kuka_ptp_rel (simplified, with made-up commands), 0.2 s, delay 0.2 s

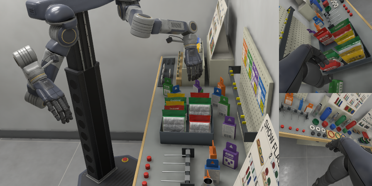R joints 104 38 -41 120 62 -109 -22, 291 -446 1108, 0 -1 -100, 100 0 0, 96, tips 15 -12 123, 21 106 124, 4 106 125, -13 107 122, -28 104 102. L joints -34 88 109 107 -53 -92 -127, 438 221 1012, -2 3 -100, -67 74 4, 25, tips 15 -26 125, 21 -67 125, 4 -67 125, -12 -67 121, -27 -69 109. Torso joints 696. Base. Camera 1200 -979 1708, -60 64 -48, 76 64 -9

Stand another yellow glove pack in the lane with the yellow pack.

R: PTP_REL {A1 0.03, A2 -0.07, A3 -0.03, A4 0.05, A5 -0.04, A6 0.00, A7 -0.02}
L: PTP_REL {A1 -4.28, A2 0.36, A3 0.08, A4 -4.18, A5 -0.90, A6 2.45, A7 2.96}
L: GRIP(25.1)
